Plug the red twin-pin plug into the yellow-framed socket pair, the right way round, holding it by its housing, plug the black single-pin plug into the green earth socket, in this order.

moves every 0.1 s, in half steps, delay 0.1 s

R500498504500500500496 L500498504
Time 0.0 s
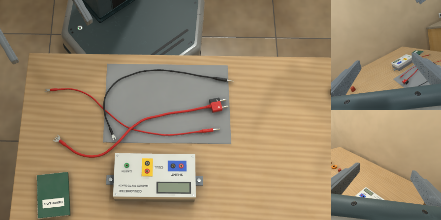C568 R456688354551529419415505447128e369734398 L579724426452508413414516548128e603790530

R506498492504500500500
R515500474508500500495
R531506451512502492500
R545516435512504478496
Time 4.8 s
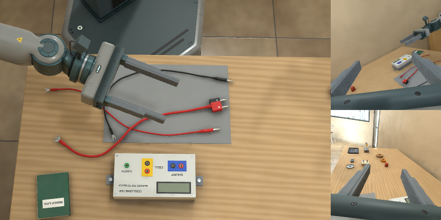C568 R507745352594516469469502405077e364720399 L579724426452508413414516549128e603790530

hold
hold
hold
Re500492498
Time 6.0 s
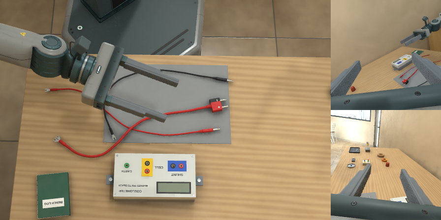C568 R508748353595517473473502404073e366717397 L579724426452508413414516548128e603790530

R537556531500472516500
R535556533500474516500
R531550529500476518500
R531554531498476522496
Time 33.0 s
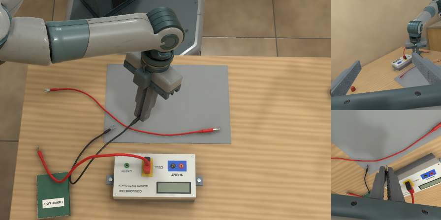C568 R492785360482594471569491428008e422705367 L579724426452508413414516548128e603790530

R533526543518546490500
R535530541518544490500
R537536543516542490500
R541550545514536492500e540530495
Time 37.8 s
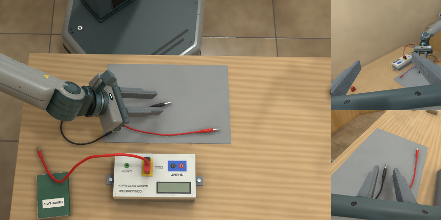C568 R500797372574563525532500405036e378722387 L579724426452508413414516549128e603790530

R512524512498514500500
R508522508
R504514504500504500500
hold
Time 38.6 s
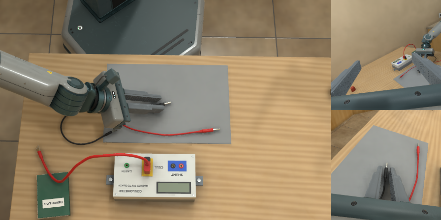C568 R502801373575563520526500403008e378723387 L579724426452508413414516549128e603790530

hold
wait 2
R500480502
R498456498498500502500
R488424488494496504500
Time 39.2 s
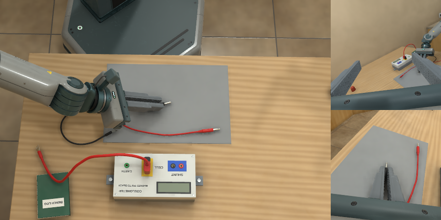C568 R502800373575563520526500403008e378723387 L579724426452508413414516549128e603790530

R476406479488490506500
R467410469478482512500
R465424465472476517500
R469442465466472519500
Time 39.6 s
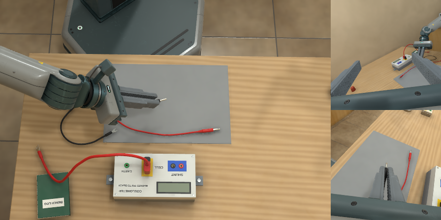C568 R497785369570569519534492406008e375717389 L579724426452508413414516549128e603790530

R471454465464470521500
R471462467464470521500
R473466467465470523500
R473470465465470523500
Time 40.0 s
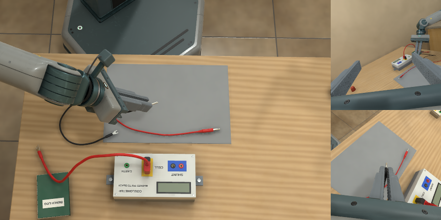C568 R493779364560578516548481414008e376715388 L579724426452508413414516549128e603790530

R475474465465470523500
R475476465464470521500
R475478465464470521500e520486484
R475480467464470521500e520486486
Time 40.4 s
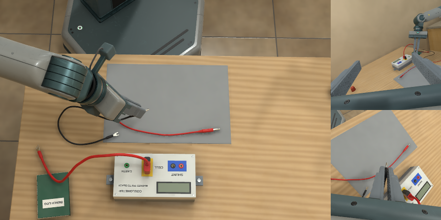C568 R489776357548587509564472429008e378714386 L579724426452508413414516549128e603790530

R477482467463470523500e520488486
R479484466463470523500e520490486
R481488466464470521500
R483490466464470521500
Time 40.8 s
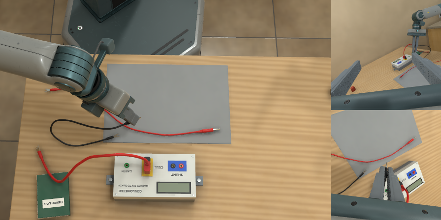C568 R485773352537593498578468447008e381712384 L579724426452508413414516549128e603790530

R483492468464470521500
R485492468462470521500
R487494470462472521500
R489496472465472523500
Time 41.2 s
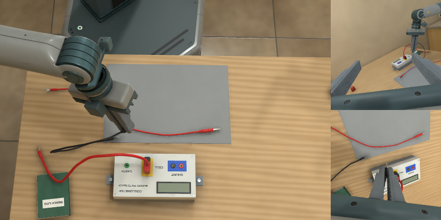C568 R483772346528595484589469468008e383711383 L579724426452508413414516549128e603790530

R491498474465470523500
R491498474464470521500
R493500476464470521500
R496502478464470521500
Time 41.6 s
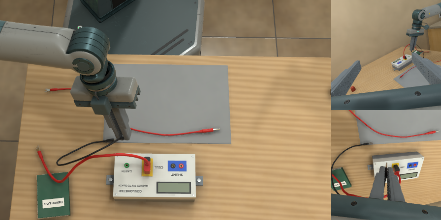C568 R481772341520593470596475489008e385711382 L579724426452508413414516549128e603790530

R498504480464470521500
R500504480462470521500
R502506482462470521500
R504510480462470521500
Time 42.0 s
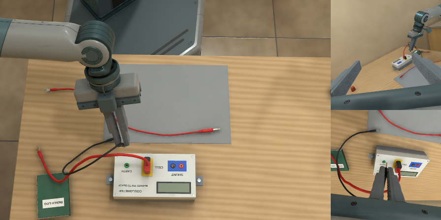C568 R481773337516588455599487510008e386712381 L579724426452508413414516549128e603790530

R504514478464472521500
R505524474472478517500
R505528474480484510500e512508494
R506522480
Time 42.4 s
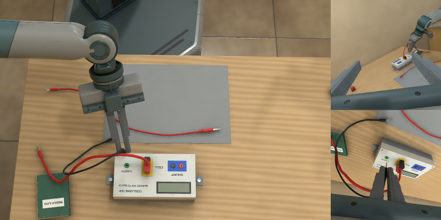C568 R481776333515580442597500525008e387714381 L579724426452508413414516549128e603790530

hold
hold
hold
R500498502
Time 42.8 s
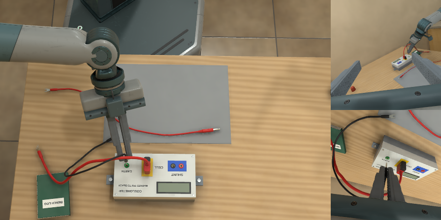C568 R482779331516578440596502528008e387714380 L579724426452508413414516549128e603790530

hold
hold
R500508502500500498500
R498518502500500496500
R498522502
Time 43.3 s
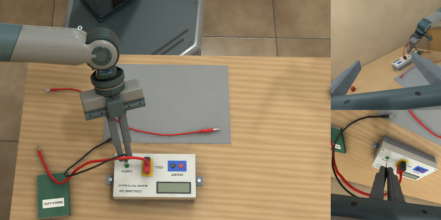C568 R482779331516578440596502528008e387715380 L579724426452508413414516549128e603790530

R498520502
R500516502
R500518502
R500522504
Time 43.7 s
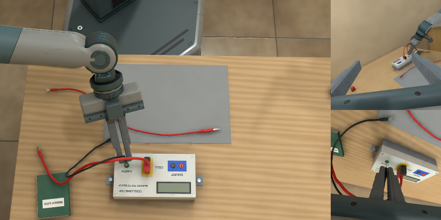C568 R482783331517578440596501528008e387716381 L579724426452508413414516549128e603790530

R500526502
R500526502
R500524502
R500522502
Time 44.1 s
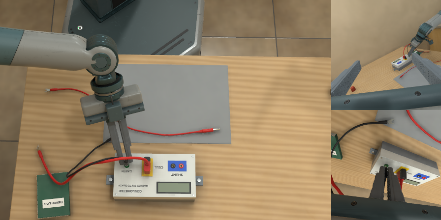C568 R482786331517577439596501528008e387717381 L579724426452508413414516549128e603790530

R500524502
hold
hold
R498508502
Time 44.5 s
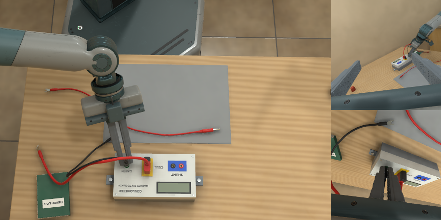C568 R482787331517577438596501528008e387718380 L579724426452508413414516549128e603790530

R498500502
R498498502
R498496502
hold
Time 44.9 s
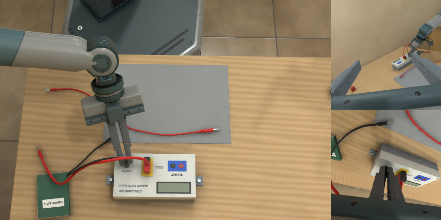C568 R482787331517577439596501528008e387718381 L579724426452508413414516548128e603790530

R500494502
hold
hold
R500494504498500500518
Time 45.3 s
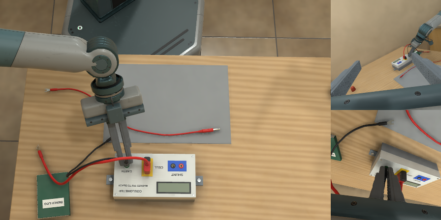C568 R482787331517578440596501528008e387717381 L579724426452508413414516548128e603790530

hold
R500496504
hold
R500496504
